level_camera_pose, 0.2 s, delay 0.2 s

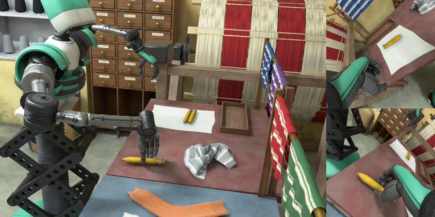R -51 685 1150, 1 100 0, -1 0 100, 17, tips 16 28 124, 20 60 126, 4 60 125, -12 58 122, -28 56 110. L -64 554 1745, -9 100 2, -98 -9 18, 36, tips 15 -21 124, 21 -72 125, 4 -72 125, -13 -73 122, -28 -75 110. Base. Camera 1513, 1 39 92, 100 -3 0
R487671537501600500499500600017t500500500i500500500m500500500r500500500l500500500 L484638686491600502402491518036t500500500i500500500m500500500r500500500l500500500 B500500500

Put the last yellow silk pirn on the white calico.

R489659541500600500509500600003t501517495i500489496m500496498r500499499l500501500 Lt499500500i500501500
